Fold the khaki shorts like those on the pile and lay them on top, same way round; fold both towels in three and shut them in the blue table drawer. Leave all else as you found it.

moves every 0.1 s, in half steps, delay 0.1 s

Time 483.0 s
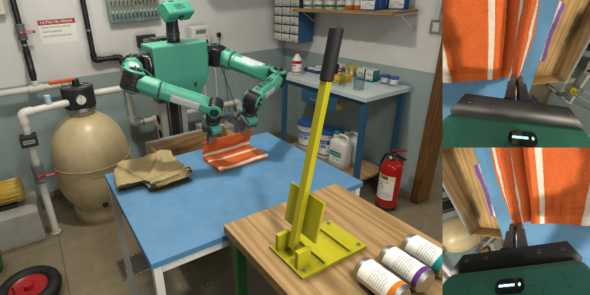C524 R477667643479590538543543421004e401585628 L518667666479590538457457579004e565613731

R520514459511500506500 L521514463511500506500e470488453
R521520461511500506500 L521520463511500506500e467480450
R519522461512500508500 L523520463511500506500e461488447
R517526464511500506500 L519524465511500506500e453508448
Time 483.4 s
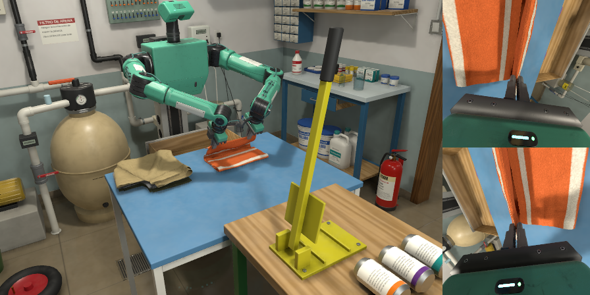C524 R482670634475585546541553425004e411593631 L523670658474585546459447574004e558610721

R517528464509500506500 L518526466511500504500
R516532466509500506500 L518532468511500504500
R512532471509498504500 L517532474509500504500
R507520484507500503500 L509520486507500503500
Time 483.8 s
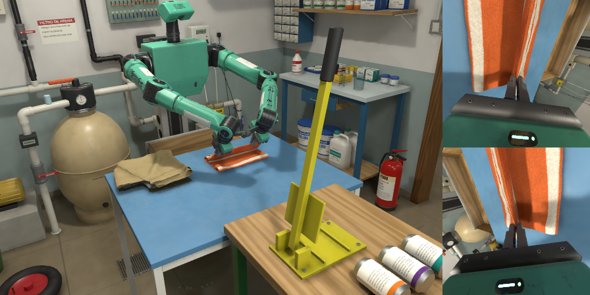C524 R486677626471580553538560430004e425603639 L527677650471580553462439570004e548613712

R501508496503500504500 L503508495504502501500
R497506496 L502506498
R499508496 L502508498
R500506498 L502506498
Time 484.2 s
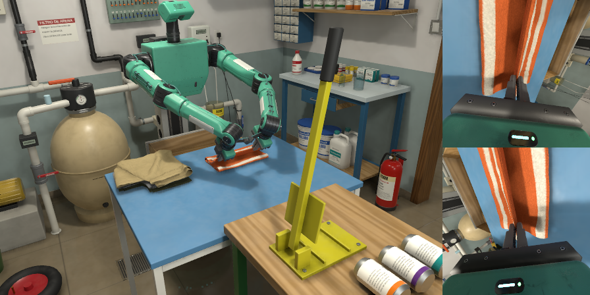C524 R487680624470578555537563431004e429606642 L528680648470578555463437569004e544614709

R496502501
hold
hold
R496498503500500500510 L498500502500500500510
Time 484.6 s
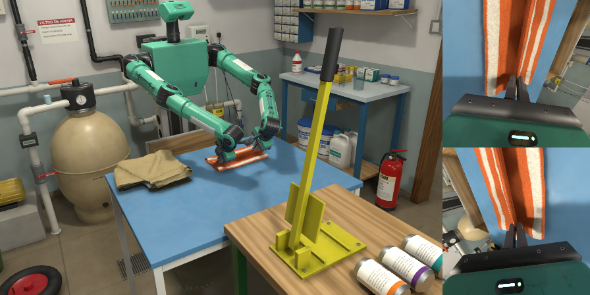C524 R488681623470578555537562431004e431608644 L529681647470578555463437569004e543615708

R496500501498500498500 L500502500498500498511
R498504500 L502504498
R499502496495500497508 L503502495495500497507
R501502496491500496500 L503502493491500496500
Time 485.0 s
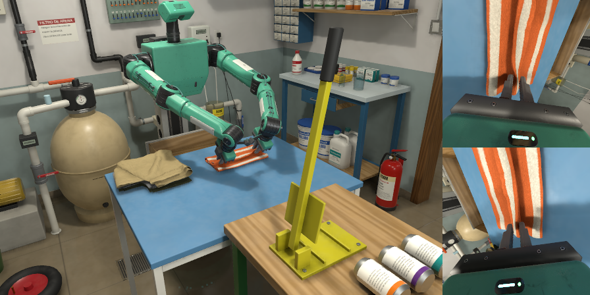C524 R488682622471579554538561431014e432608644 L529681646471579554462439569015e542615708

R502498491489500494500 L506500491489500494500
R507500484484500491500 L507498482484500491500
R512500477477500488500 L512498477477500486500
R513496473475500487500 L515498474475500487500
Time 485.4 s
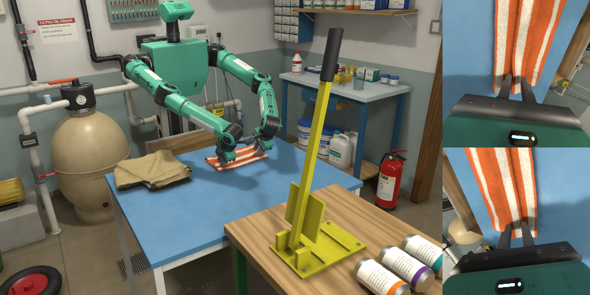C524 R490683618475586545541552425022e428604641 L531682642475586545459448575022e546613710

R513494473475500487504 L515496472477500486504
R511492475477500486500 L513494473477500486500e511484506
R510490478477500486507 L512490477477500486507e516484509
R509482482479500488500 L509482484480500490500e519484512
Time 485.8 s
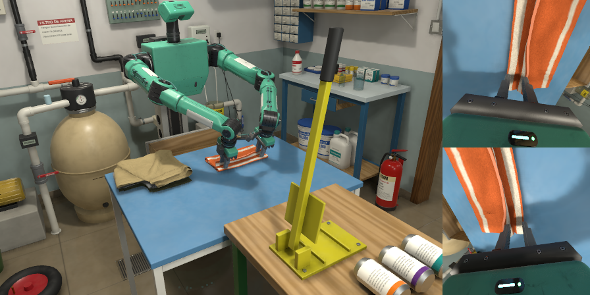C524 R493682612484594529545533417033e422597637 L534682636484594529455467583033e550610713

R506474489482500491505e484466491 L506474489482500491505
R503470493486500493500e488466492 L505470493484500493500
R502470498488500492500 L501470496489500494500
R500476500491500496500 L500476498491500496500
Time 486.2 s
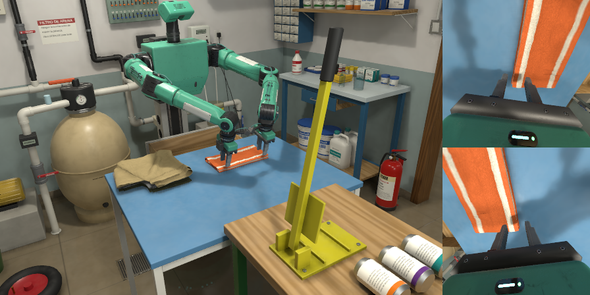C524 R495677610490598518547521414038e419591634 L536677634490598518453479586038e555607716

R498484498495500497500 L500482500493500497500
R498492500 L500490500498500498500
L498496500500500498503
hold
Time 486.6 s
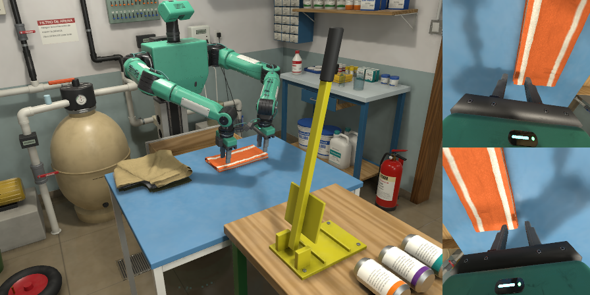C524 R495674609493599514547516413038e416587633 L536674634492599514453484587038e557605718

hold
hold
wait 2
R498504509500500500503 L495504505
R495512515500500500504 L492512510
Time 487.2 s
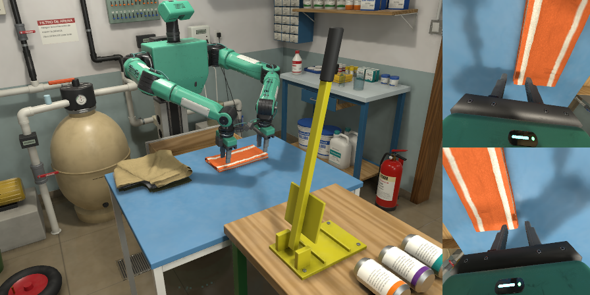C524 R495674610493599514547516413040e416587633 L536674634493599514452485587041e557605718

R494520520 L491520514502500502500
R494524522 L491526514502500502503
R494530520502500502500 L490530512
R495534513 L494534509
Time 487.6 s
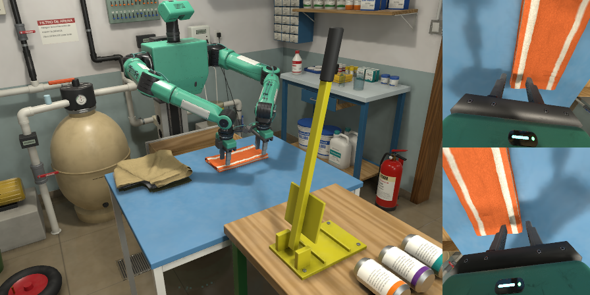C524 R494680614492599515547517414042e416590633 L534680636492599515453483586044e557608719

R497536507 L497534507
R499532504 L496532503
R497524505 L498524502
R498512500 L498512502
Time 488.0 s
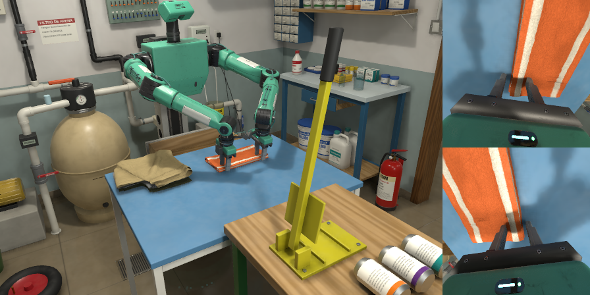C524 R494687615491598516547518414042e417594633 L534687637492599515453483586044e556611719

R498506500 L498506502500500500500
R498504502 L498504500
R498504502 L498504500
hold
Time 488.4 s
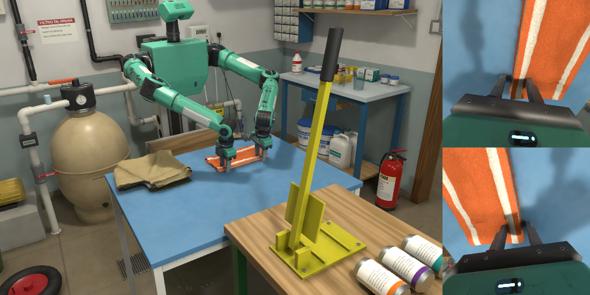C524 R494688615492598515547517414043e417595634 L534688637492599515453483586044e555613718

L498500502
L498500502500500500500
R498500502500500500494 L498500502500500500493
R497500505 L497500505
R495500507 L495500507502500500492
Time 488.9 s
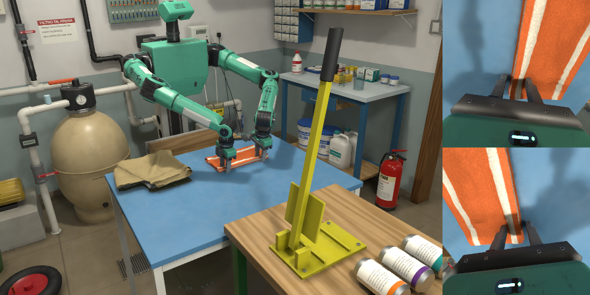C524 R494688615491598516547518414041e417595634 L534688637492598515453483586038e555613718

R494500509502500500494 L496500509502500502500
R494500509502500502500 L494502509502500502493
R494500509502500502493 L494502509502500502500
R494500509502500502500 L494502509504500501493
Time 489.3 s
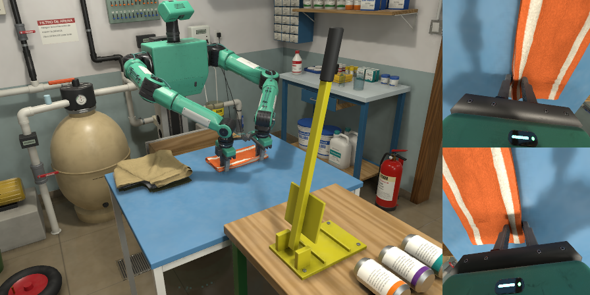C524 R493688616491598517547519414024e417595634 L533688638491598517453481586023e555613719

R493500507504500501493 L494502511504500501500
R494502509505500503500 L494502509504500501493
R493502507503500504493 L496502509502500502500
R495502507502500502500 L496502509502500502496
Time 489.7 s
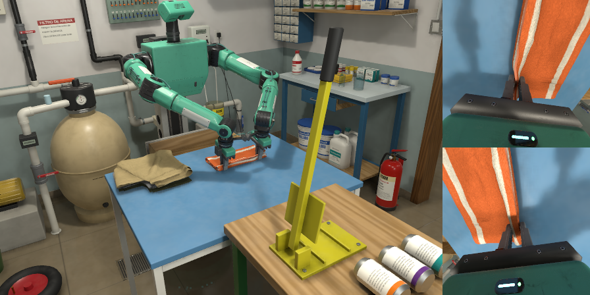C524 R492688617490598519547522414018e417596634 L532688639490598520453478586011e555613719

R495500507502500502494 L496502509502500502500
hold
hold
L499504504502500500497
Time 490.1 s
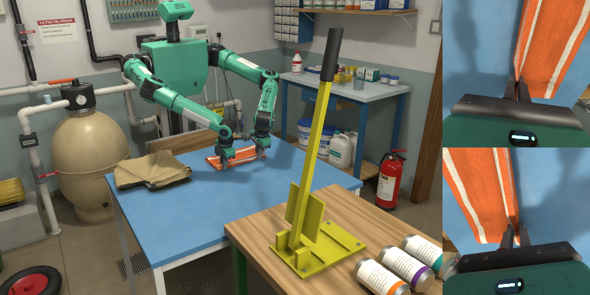C524 R492688618488597521547524415014e417596634 L532688640489597521454477585008e555613719

R496502503500500500495
hold
R496498503 L499500504
R496486503 L497488505
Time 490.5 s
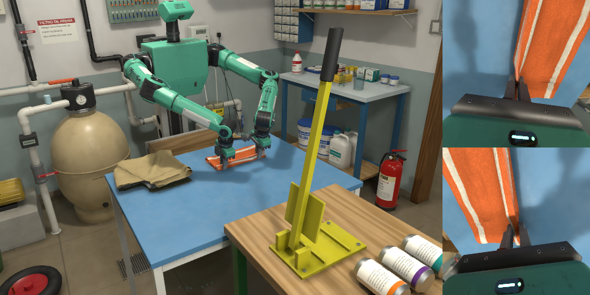C524 R492688618488597521547524415013e417596634 L532688640489597521454476585007e555613719

R495472505 L497474507498500500500e508484500
R494454509498500498500 L494454511498500498500
R491440516 L493440514498498498500
R488434519495500497500 L489436517495500497500
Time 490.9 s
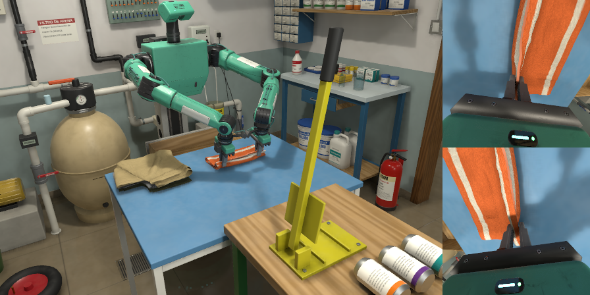C524 R491681619489597520547523415013e413589632 L531681642489597520453477585007e559608721

R486438523493500495500e474446491 L488438521493500495500
R487442525493502495500 L485442526493500495500
R485444528493502497500 L484444530493500497500
R482446532493500495500 L482446532493500497500e521472522
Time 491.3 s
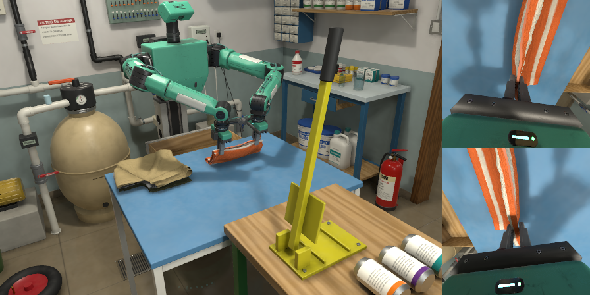C524 R488669624492598515547517413013e406577630 L528669646492599515453483586007e565603727

R481448535493500495500 L479450535493500497500e521470524
R477452539493500495500 L477452537493500495500e519480525
R476458544493500497500 L475458540493500495500e520482527
R476462544493500497500 L476460542493500497500e517484525
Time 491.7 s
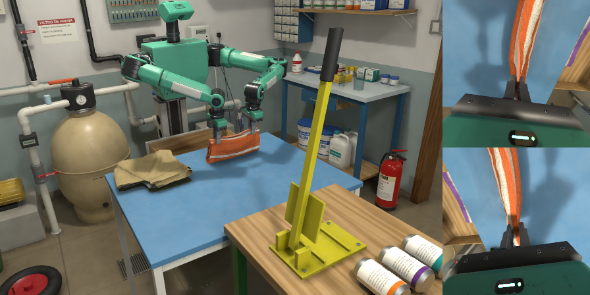C524 R485659631495599510547512413013e401569629 L525659653495599510453488587007e569599731

R476464544493500495500 L476464544493500497500e518484527
R481472537495500497500 L479472537495500497500e512492520
R485482528496500499500 L483482528497500496500e506498511
R491492514 L491492514e503502505
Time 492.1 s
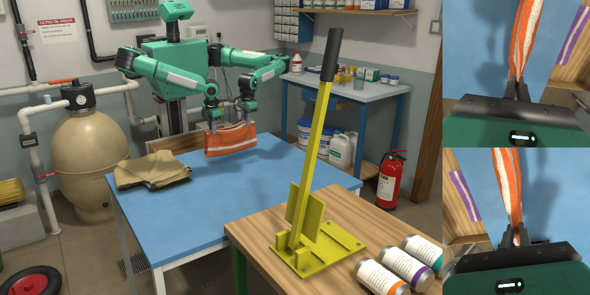C524 R480652640497600505548506412014e395561630 L520652661497600505452494588007e572595737

hold
hold
hold
L498498500498500500500
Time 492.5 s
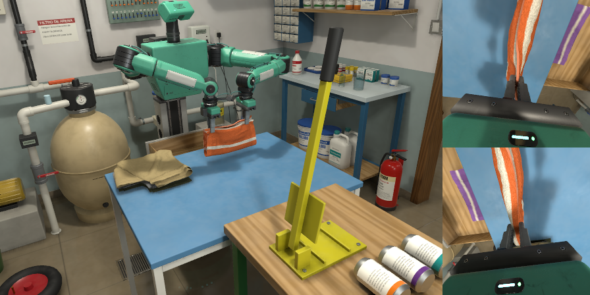C524 R479652641497600505548505412013e395560630 L519651663498600505452494588007e573595738

hold
L498498502
hold
hold
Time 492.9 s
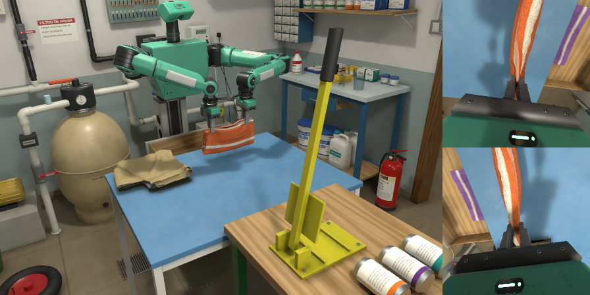C524 R479651641497600505548505412013e395560630 L519651663497600504452495588007e573595738

hold
hold
hold
hold
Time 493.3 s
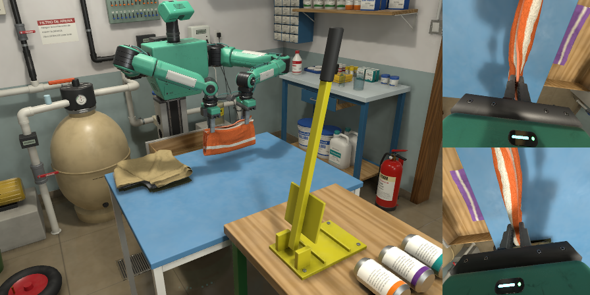C524 R479652641497600505548505412013e395560630 L519651663497600505452495588007e573595738

hold
hold
hold
hold
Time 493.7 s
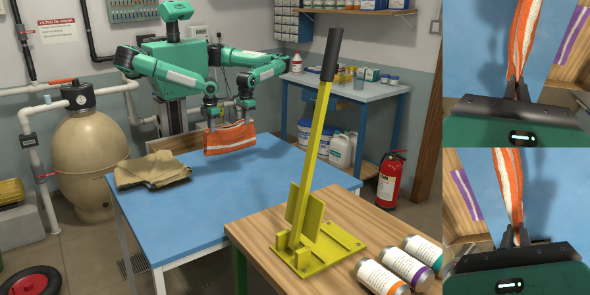C524 R479652641497600505548505412013e395560630 L519651663497600505452495588007e573595738

hold
hold
hold
hold
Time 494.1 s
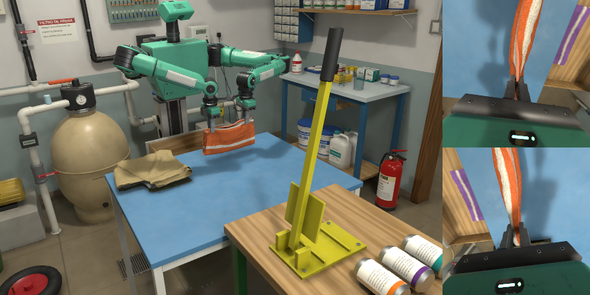C524 R479652641497600505548505412013e395560630 L519651663497600505452495588007e573595738

hold
hold
hold
hold
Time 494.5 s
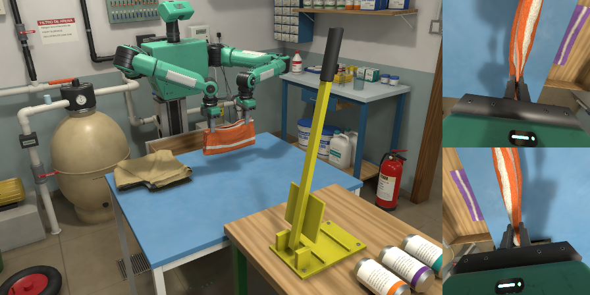C524 R479652641497600505548505412013e395560630 L519651663497600505452495588007e573595738

hold
hold
hold
hold
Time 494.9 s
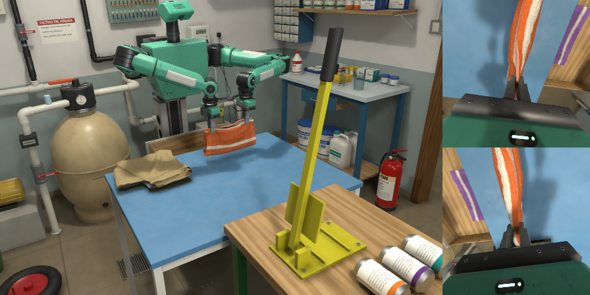C524 R479652641497600505548505412013e395560630 L519651663497600505452495588007e573595738

hold
hold
hold
hold
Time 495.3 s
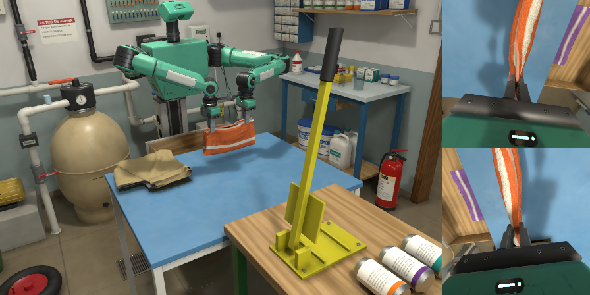C524 R479652641497600505548505412013e395560630 L519651663497600505452495588007e573595738

hold
hold
hold
hold
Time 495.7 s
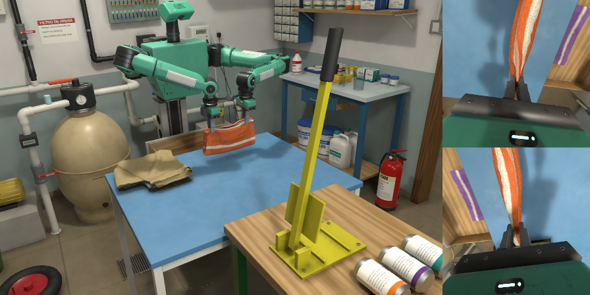C524 R479652641497600505548505412013e395560630 L519651663497600505452495588007e573595738

hold
hold
hold
hold
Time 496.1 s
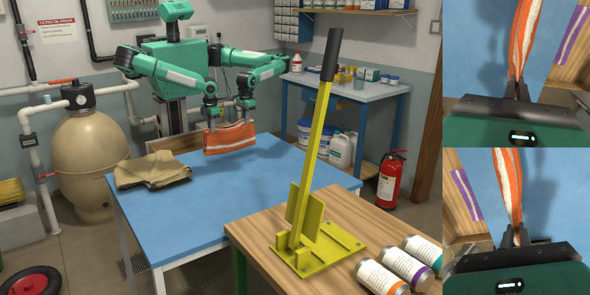C524 R479652641497600505548505412013e395560630 L519651663497600505452495588007e573595738

hold
hold
hold
hold
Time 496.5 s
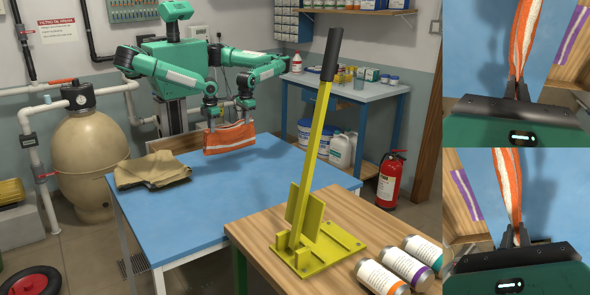C524 R479652641497600505548505412013e395560630 L519651663497600505452495588007e573595738

hold
hold
B495499500
B485498500
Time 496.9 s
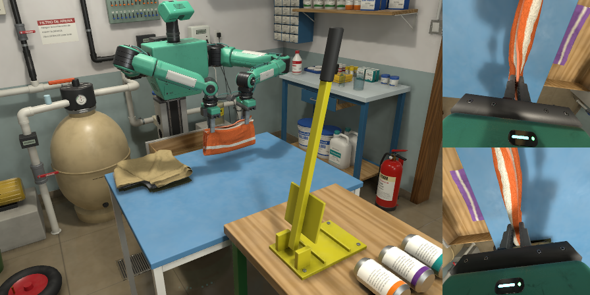C524 R479652641497600505548505412013e395560630 L519651663497600505452495588007e573595738

B472497500
B460496500
B450495499
B442494499
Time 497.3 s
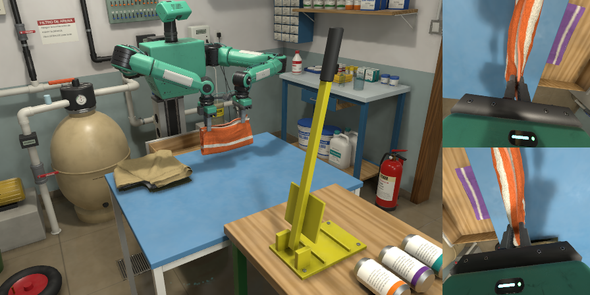C524 R473652649497600505548506412013e388560639 L513652671497600505452495588007e567595747

B438493500
B436493500
B438493499
B441494499
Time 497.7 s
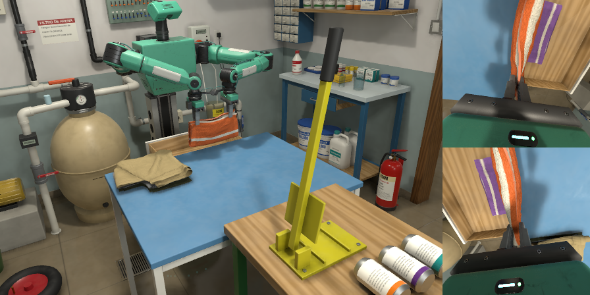C524 R456651674497600505548505412013e369560666 L496651696497600504452495588007e548595773

B446494500
B455495500
B465496500
B477498500
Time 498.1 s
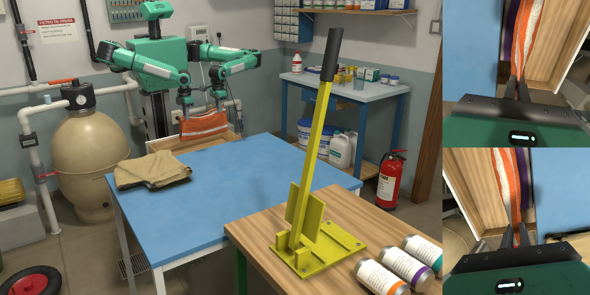C524 R443651692497600504547505412013e358560682 L483651714498600504453495588007e536595790

hold
hold
hold
hold
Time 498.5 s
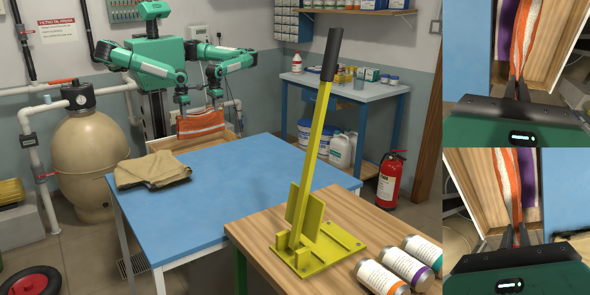C524 R441652695497600505547506412013e357560684 L481652716497600505452495588007e535596792

hold
hold
hold
hold
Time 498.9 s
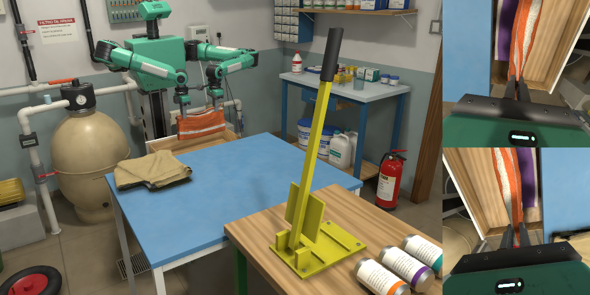C524 R441651695497600504547505412013e356560684 L481651717497600504453495588007e535595792

hold
hold
R491496516 L489496517
R482498532 L482498532
